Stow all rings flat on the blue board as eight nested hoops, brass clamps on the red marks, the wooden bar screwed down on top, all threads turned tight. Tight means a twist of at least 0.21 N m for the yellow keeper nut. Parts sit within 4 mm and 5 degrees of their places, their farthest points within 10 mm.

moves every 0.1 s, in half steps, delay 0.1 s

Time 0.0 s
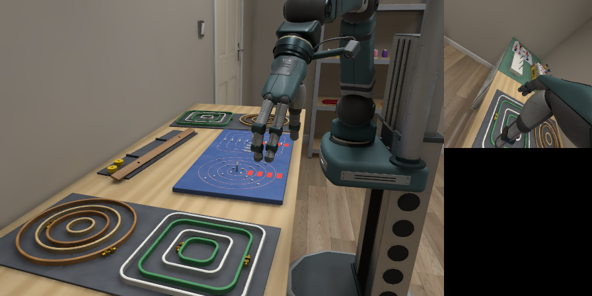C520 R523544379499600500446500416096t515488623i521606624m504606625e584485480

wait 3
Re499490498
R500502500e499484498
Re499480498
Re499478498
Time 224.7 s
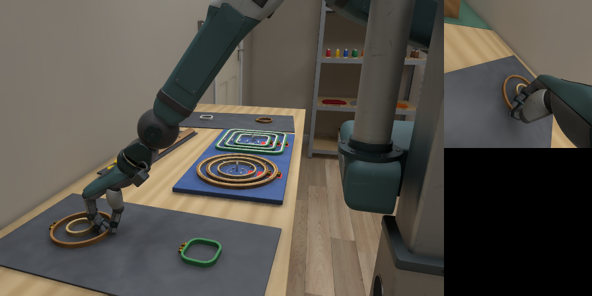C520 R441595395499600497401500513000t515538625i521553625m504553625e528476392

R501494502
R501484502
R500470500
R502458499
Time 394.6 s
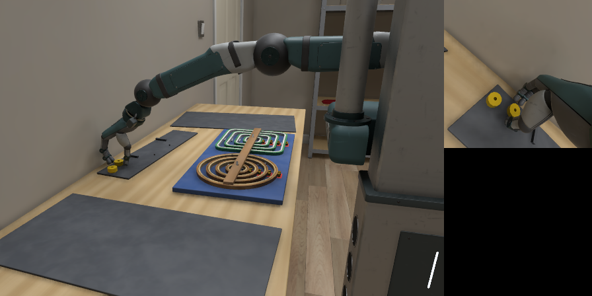C520 R420594485500600500404500529038t515520624i521574625m504573625e529515455

Ri500495500m500494500
Rt500504500i500495500m500494500
Ri500495500m500494500
Rt500503500i500495500m500494500
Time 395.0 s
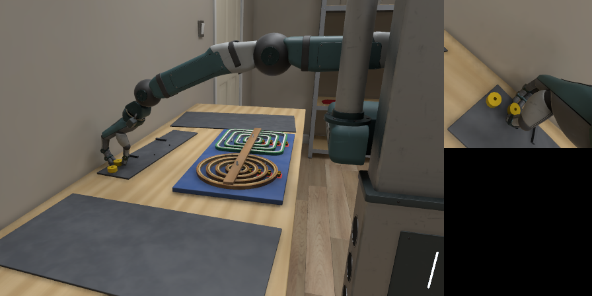C520 R420594485500600500404500529025t515526624i521567625m504566626e529515455

Rt500499500i500495500m500494500
Rt500503499i500499499m500499499
Rt501509498i500497499m500499499
Rt501515496i500495498m500498498
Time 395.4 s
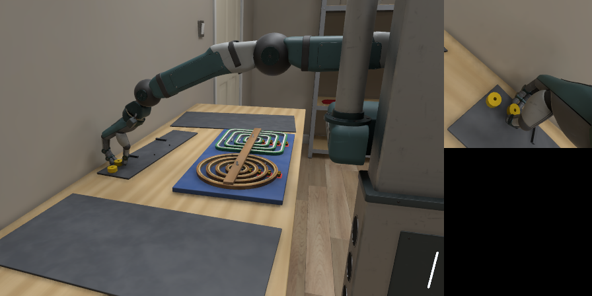C520 R420594485500600500404500529022t515526624i521564625m504562626e529515455

Ri499493498
Rt501512497i499492498m501495498
R502498499t501507499i499494499m501496499
R500486500
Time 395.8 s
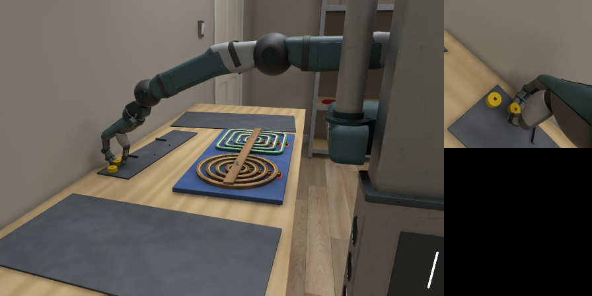C520 R420594485500600500404500529020t515529624i521564625m504563625e529515455

R500470500i500494498
R502456499t500509498
R503446503
R513454510500502500500
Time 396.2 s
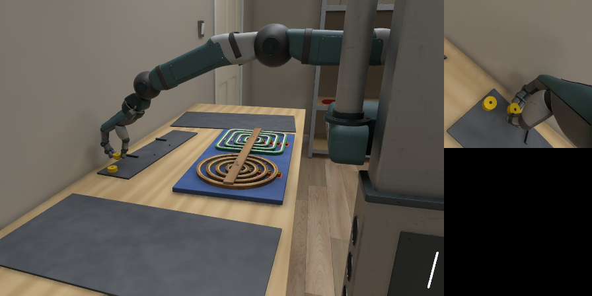C520 R420587485500600500404500529020t515527624i521563625m504562626e529510455

R524468523500504500500
R546484540500508500500
R565494556499512498500
R578496564499514498500
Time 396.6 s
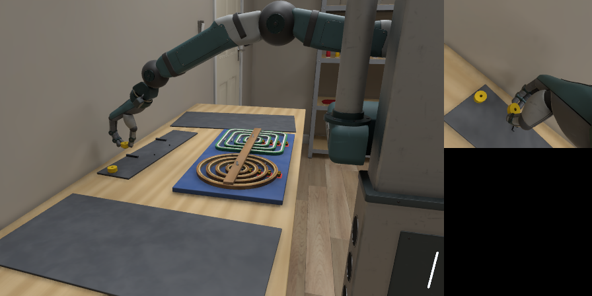C520 R427581491500600500406500533020t515527624i521563625m504562626e532498457

R585496566500514500500
R589496564500514500500t501510498
R590496562499514498500t501511497
R591498559499514498500t501512497i499494498m500496498
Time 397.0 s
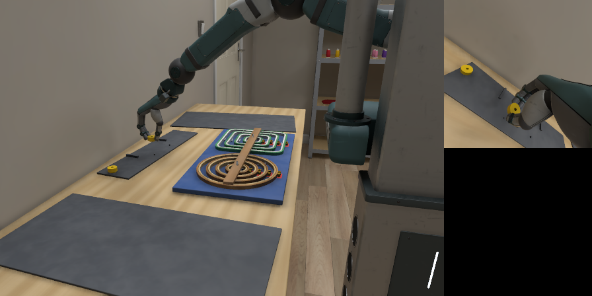C520 R445581505500600500410500543020t515528624i521563625m504562626e539483463

R595498558499514498500i499493498
R597496552500514500500t501512497
R598496548500516500500i500492498
R602498546499516498500
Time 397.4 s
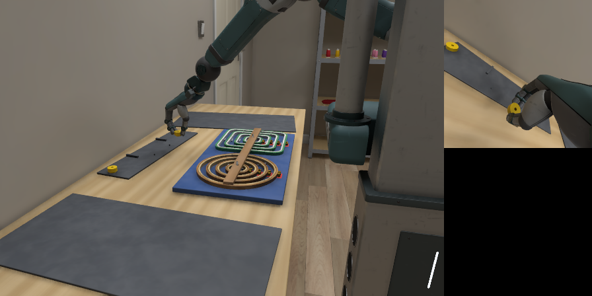C520 R462580515500600500414500551020t515528624i521564625m504562625e548473468

R603498544499516498500
R603496539499516498500
R605496534499516498500
R608498529500516500500t501511497i499493498
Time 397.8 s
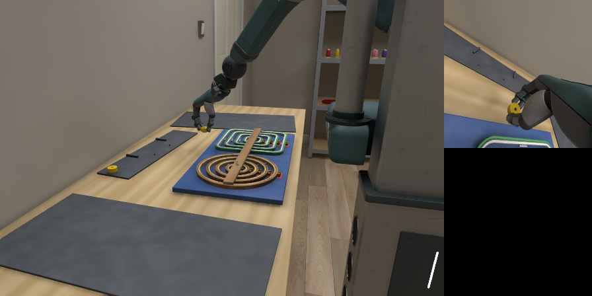C520 R483579524500600500421500561020t515528624i522563625m504562625e558464471

R608498525502516499500t501510498i499494499
R609496520499516498500t501509498i499495499m500497499
R608496518499516498500t501511498i499493498m500496499
R599496513500516500500t502512497
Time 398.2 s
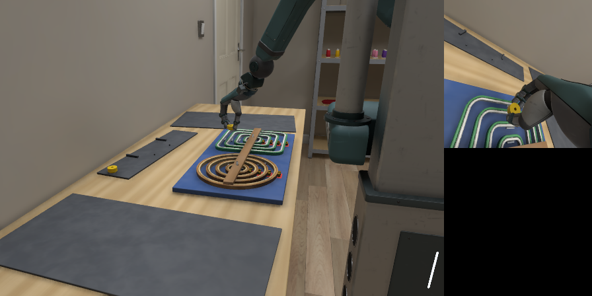C520 R509579530500600500430500572020t515528624i521564626m504563625e568457473

R585498508500514500500i500492497
R562498504499510498500t501513496
R537500503499506498500t501510497i500493498
R519500504t500508498i499495499m500497499
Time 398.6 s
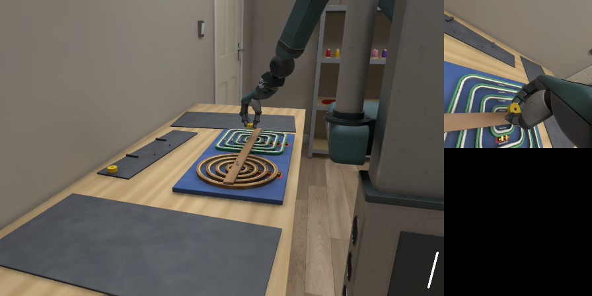C520 R524578531500600500437500578019t516528624i522564625m504562626e576452473

hold
hold
hold
hold
R500510500
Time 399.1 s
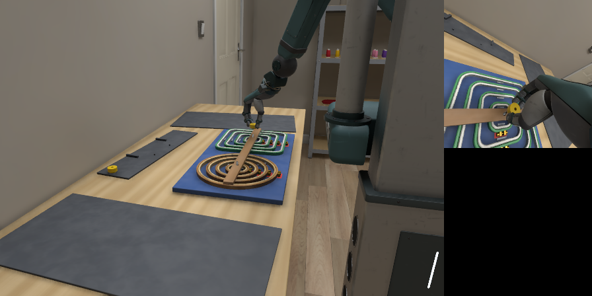C520 R526578531500600500438500578020t516528624i521564625m503562626e576452474

R500520500
R500522500
R500520500
R500516500501500502500
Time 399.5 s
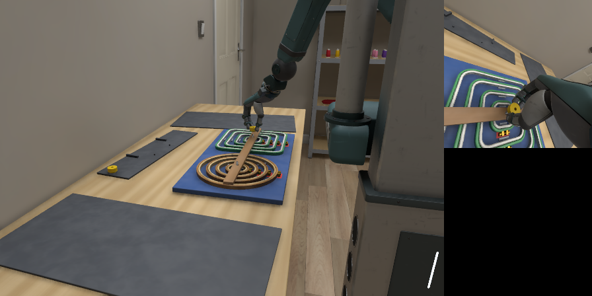C520 R526582531500600500438500578020t515528624i521564625m503562626e575454475

R500514500
R500514500
R500512500500500500500
hold
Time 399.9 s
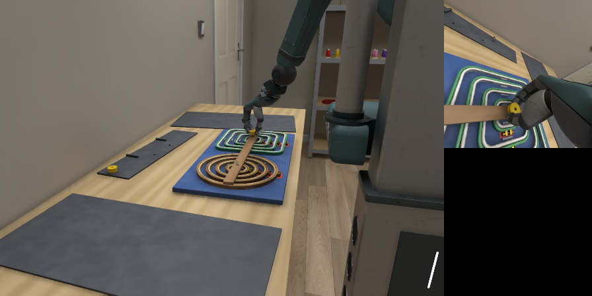C520 R526585531500600500438500578020t516528624i521564625m503563626e574456477

R502502499
Rt499510497i500492497
Rt499509498i500493498
Rt499510498
Rt499511497i499492498m501496498
Rt499512497
hold
Rt499509498i499493498m500497499
Rt500503499i500498499m500499499
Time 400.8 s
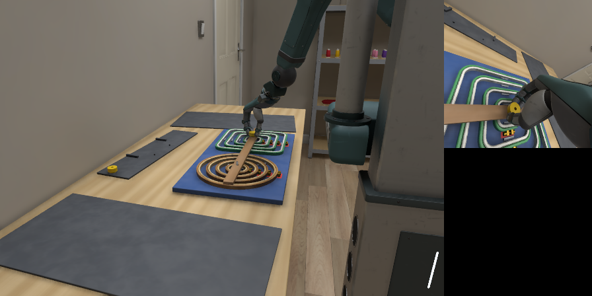C520 R526586531500600500438500578021t516528624i522565625m504563625e573456477

Rt500499500i500501500m500501500
Rt500497500i500503500m500503500
Rt500495500i500505500m500505500
Rt500493500i500506500m500509500
Rt500496500m500506500
Rt500499500i500502500
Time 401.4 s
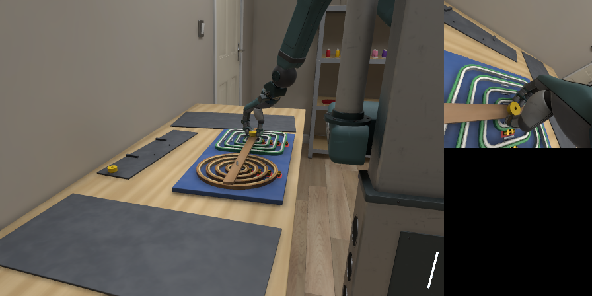C520 R526586531500600500438500578031t516523624i522570625m504568625e573456477

R503500501
R515500511500504500500
R526500522500508500500
R515500527
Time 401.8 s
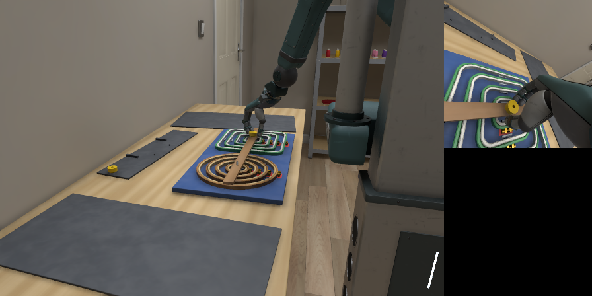C520 R528586533500600500439500579034t516522624i522572625m504571625e574456478

R490500519
R458500491500492500500
R440500457499484498500
R468498444500488500500
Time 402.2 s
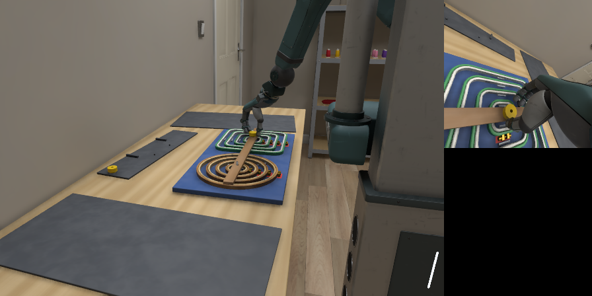C520 R525586535500600500439500579037t512520624i522572625m504571625e573458479

R511498455t504505500
R552500497500508500500t501502500
R564500537500516500500
R535502553t499500500m500495499
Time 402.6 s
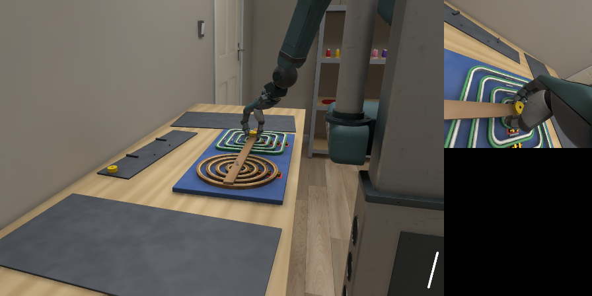C520 R526586527500600500436500577037t516522624i522572625m504576626e573455476

R491502544i499495499
R452500504500492500500
R436500463500486500500
R469498448500488500500
